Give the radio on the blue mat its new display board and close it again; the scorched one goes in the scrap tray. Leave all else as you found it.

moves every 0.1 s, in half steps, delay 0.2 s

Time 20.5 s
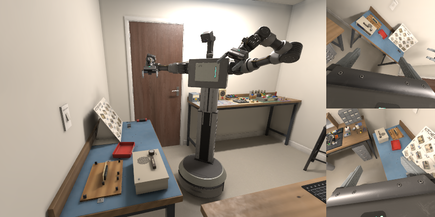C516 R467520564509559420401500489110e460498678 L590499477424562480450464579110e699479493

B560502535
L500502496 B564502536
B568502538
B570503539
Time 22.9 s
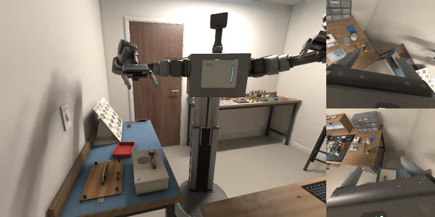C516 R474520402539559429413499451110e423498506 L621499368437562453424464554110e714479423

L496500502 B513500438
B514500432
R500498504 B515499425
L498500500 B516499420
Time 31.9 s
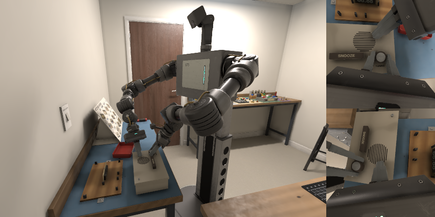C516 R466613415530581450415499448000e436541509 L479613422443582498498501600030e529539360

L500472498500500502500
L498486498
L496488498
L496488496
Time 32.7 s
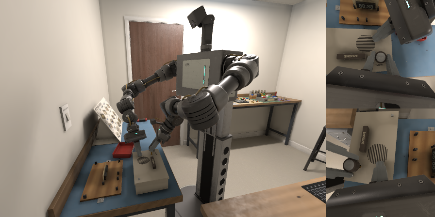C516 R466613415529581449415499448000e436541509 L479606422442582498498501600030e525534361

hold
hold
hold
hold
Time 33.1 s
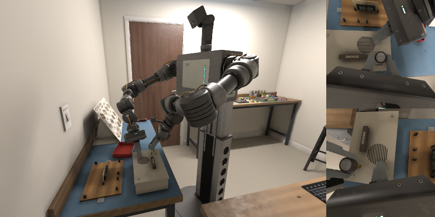C516 R466613415530581449415499448000e436541509 L479604422443582498498501600030e524533361

hold
hold
L496502496
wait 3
R500514500 L496506508
R500498500 L495508524
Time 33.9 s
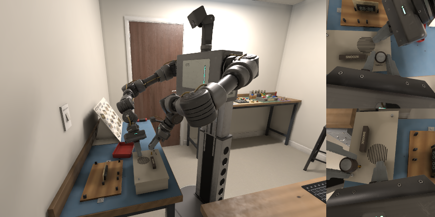C516 R466613415529581449415499448000e436541509 L479604422443582498498501600030e525533361

R500476502502500500500 L492512552e453500558
R498452502498500500500 L491516576e440500583
R496438510 L492526598e439516603
R493438516 L491538604e455536606
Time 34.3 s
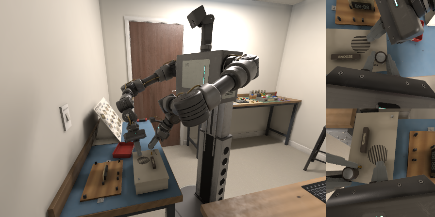C516 R466609415529582450414499448000e435538509 L478606430443582499498500600030e517533371

R491436518 L492554596e476548593
R489432516502500500500 L492566582e493552576
R489436514 L495568564e501546556
R493448512 L498562552e502536542
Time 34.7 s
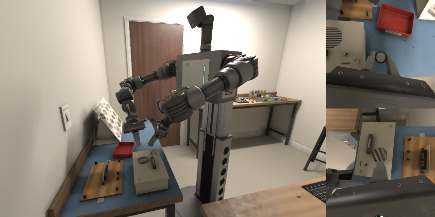C516 R464596419529582450414499448000e431531513 L476616450443582498498501600030e511541390

R496466510502500498500 L499552532e503522524
R498478508 L501546516e503512512
L502534504
L500524500
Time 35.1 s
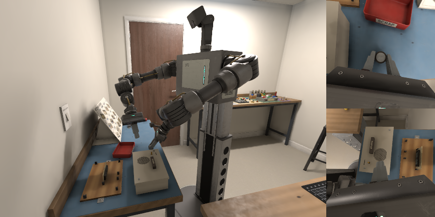C516 R463588421530582451414500449000e429526514 L475627457443582498498501600030e511547396

hold
L500504500
hold
hold
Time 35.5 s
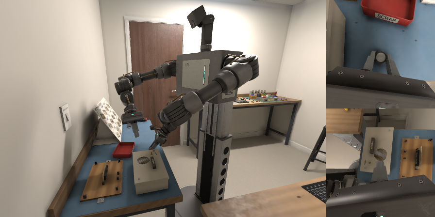C516 R463588421530582451414500448000e429525514 L475630457443582498498501600030e511547397

hold
L500504500500500500515
hold
hold
R498500500
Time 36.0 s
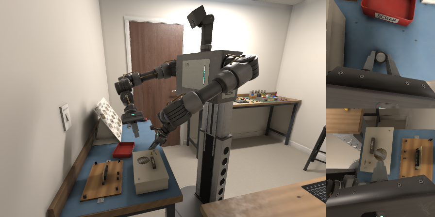C516 R463588421530582451414500448000e429525514 L475630457443582498498501600033e511547397

R498500502
hold
hold
hold
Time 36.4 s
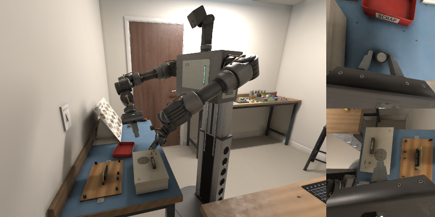C516 R463588420530582451414500448000e429525514 L475630457442582498498501600045e512547396

R495502516504510496540 L500488504
R492506534512522491540 L498470504
R489512564523542479540 L498438494500498500500
R486518589531562469530 L499416482500496500500e488478491
R481522611538578462500 L494408454500494500500e473436481
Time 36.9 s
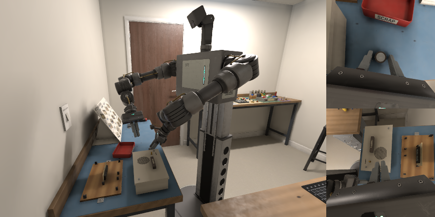C516 R462589425529583452410506457019e429526519 L475626457443582498498501600045e512547396

R478522623542586462500 L489418427500494500500e466394460
R478524623542588464500 L487448399500492500500e485396425
R481522615539586468500 L487476381500492500500
R484520599535576472500 L488492371500492498500
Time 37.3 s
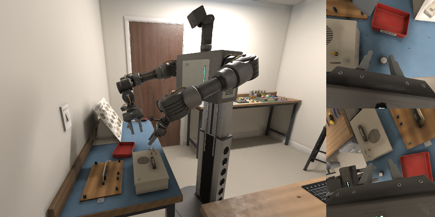C516 R458593447526588460407534513042e428527536 L474609447443582497495500600045e507531388

R486516583529566477500 L488494371500492498500
R489514574525558481500 L487494381500494500500
R489516578525558483500 L489494395500494500500
R484516591527570483500e513486567 L490492417500496500500
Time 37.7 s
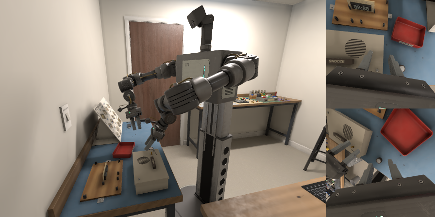C516 R455596464524591466429540558042e430526547 L472608426444582494490500599045e515526371

R479520609529586481500e520480581 L491490436500496500500
R476522623531598483500e530484593 L496492456
R478524625531600483500e536486594 L497492474
R478524627529602485500e540480592
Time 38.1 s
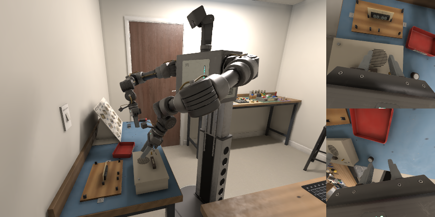C516 R451600484520594473479531593042e434524565 L469606407444582492486500599045e526522355

R476524625527602487500
R476522625525606489500
R476522625522606491500
R477522621518602495500 L502500500
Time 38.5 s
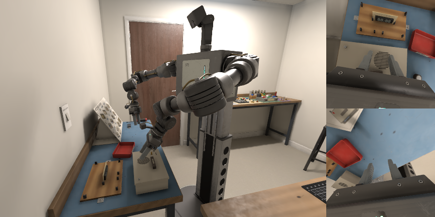C516 R447604506513597479538514591042e440521579 L469605405444582492486500599045e527521354

R479522617516600497500
R481518605512590499500
R482514589510578500500
R485512577506566500500
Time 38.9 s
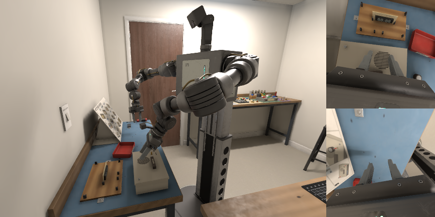C516 R442608530505599485589502545042e451515594 L469605405444582492486500599045e528522354

R487512571504562500500
R482516585502572502500
R479520605502590504500
R477520619498602506500
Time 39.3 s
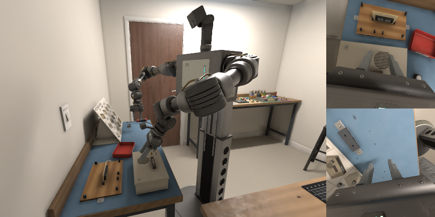C516 R438612548499599489600501492042e460508604 L469605405444582492486500599045e528522354

R477520621496604506500
R479518613494598508500
R479516603492588508500
R484514585492574506500e523484515
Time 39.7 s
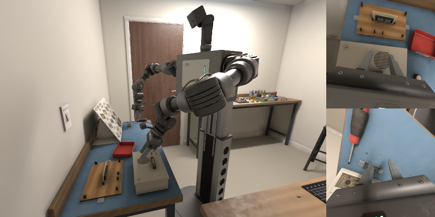C516 R434616571489599492572503431042e468501610 L469605405444582492486500599045e528522354

R487510567494558506500e518494511
R490508544496540504500
R495504530498524504500
R497502514498512502500
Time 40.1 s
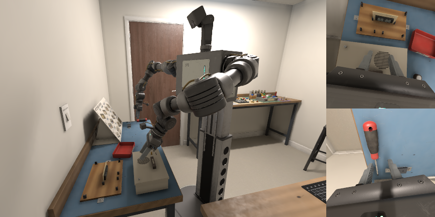C516 R431618586482598494536501407042e472499612 L469605405444582492486500599045e528522354

R500500504500504500500
hold
hold
hold
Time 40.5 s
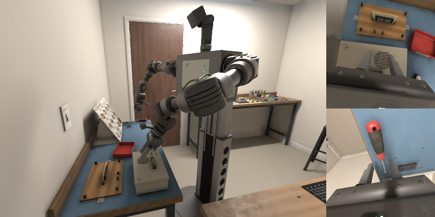C516 R430619590480598495524500403042e472498613 L469605405444582492486500599045e527522354

hold
hold
hold
L504498502
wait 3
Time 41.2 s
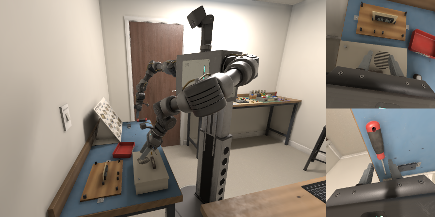C516 R430619590481598495525500403042e472498613 L470605405444582492486500599045e527522354

R502510500
R504522498
R504532496
R502534496
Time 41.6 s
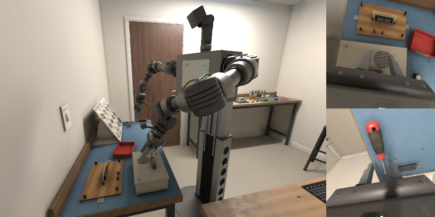C516 R431621590481598495525500403042e471499612 L470605405444582492486500599045e527522354

R504532498
R504528500
R502522498
R502516500
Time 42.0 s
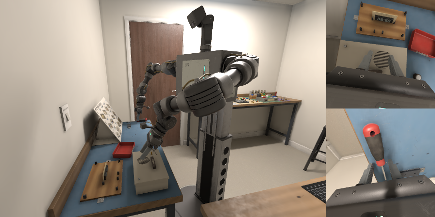C516 R431627589481598495525500403042e469503611 L470605405444582492486500599045e527522354

R500510498
R500508500
hold
hold
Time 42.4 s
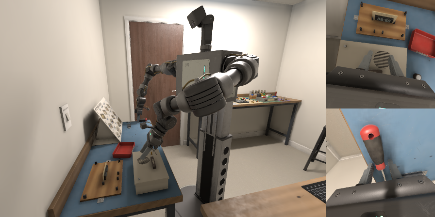C516 R431630589480598495525500403042e467505609 L470605405444582492486500599045e527522354

hold
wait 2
R500498500500502500460
R500500500500502500460
R500500500500500500464
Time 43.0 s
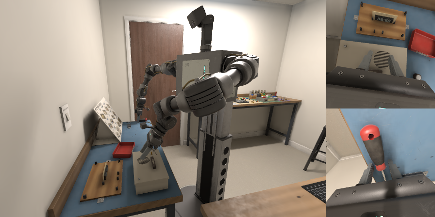C516 R431630589481598495524500403036e467505609 L470605405444582492486500599045e527522354

hold
hold
hold
R500486498 L500492510506498498506
R502470498500498500500 L497484526512496497500
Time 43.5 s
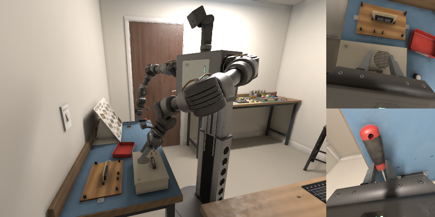C516 R431630589481598495524500403026e467505609 L470605405444582492486500599045e527522354

R502452490502486498500 L494468550522494493500
R505446476504470496500 L491454574532490491500e473472521
R508454448506438494500 L488442590539488488500
R513466427510408492500 L485434601545486486500
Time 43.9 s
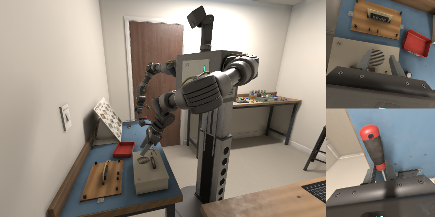C516 R431624588482598495530501405026e469502611 L469601411447584499483490598051e526520355

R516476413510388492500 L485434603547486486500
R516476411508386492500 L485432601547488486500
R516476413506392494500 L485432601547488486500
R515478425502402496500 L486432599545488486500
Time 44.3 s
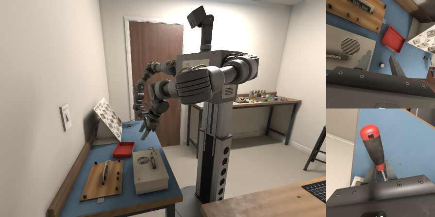C516 R434616571492599492586503449026e468502610 L466587434454586523470460587051e519514361

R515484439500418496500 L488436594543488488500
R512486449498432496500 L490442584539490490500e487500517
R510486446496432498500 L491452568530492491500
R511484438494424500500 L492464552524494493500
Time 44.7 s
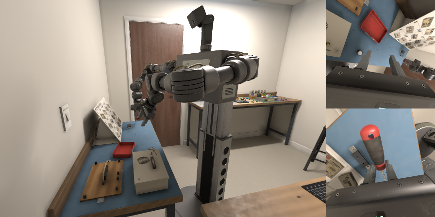C516 R437613560499600491600501500026e464505607 L463575450458581542461443572051e516514364

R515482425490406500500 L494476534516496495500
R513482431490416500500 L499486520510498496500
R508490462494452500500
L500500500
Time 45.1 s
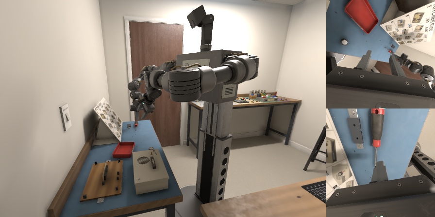C516 R439610547506599487584502554000e459509603 L462569460460576552455435561051e514514367

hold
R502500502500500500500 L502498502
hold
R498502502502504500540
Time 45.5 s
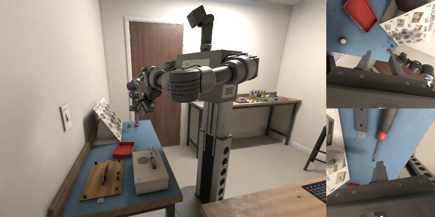C516 R440609544508599486577503564000e458510602 L462568460460575552455434560051e514514367

R496506510508512502540
R491516522516526505540
R486526535526542509536
R482532543532550511500
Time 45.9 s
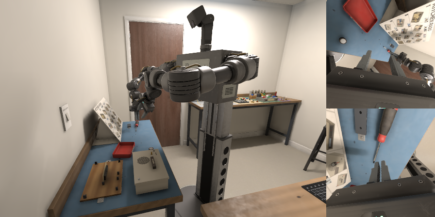C516 R439610545506599489580502560013e457511601 L462568460460575552455434560051e514514367

R482530545532550511500
R484526539528546509500
R489520532522536507500
R493514524518528507500
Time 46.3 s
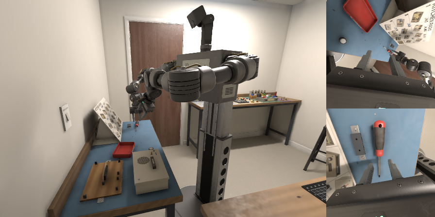C516 R436616554498600510596499528042e454516597 L462568461460575552455434560051e514514367

R495510516512518505500
R498506510508510502500
hold
hold
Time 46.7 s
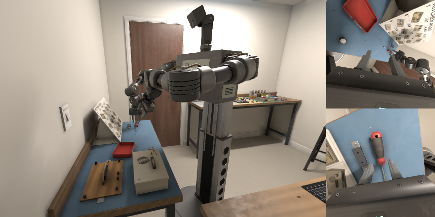C516 R434619558497598519599500514042e452519594 L462568461460575552455434560051e514514367

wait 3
R500510500
R502522500500502500500
R502532500
R502534498
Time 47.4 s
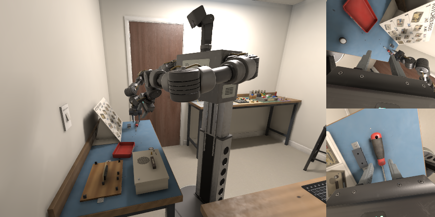C516 R434620558497598520599500513042e451521593 L462568461460575552455434560051e514514367

R502532498
R500526498
R500522500
R500518500
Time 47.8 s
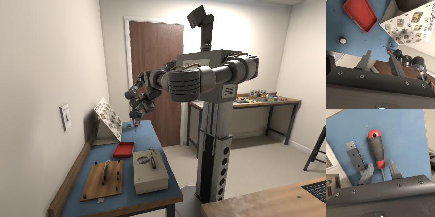C516 R435626558498598520599500513042e451523592 L462568461460575552455434560051e514514367

R502512500
R500506500
hold
R500500498
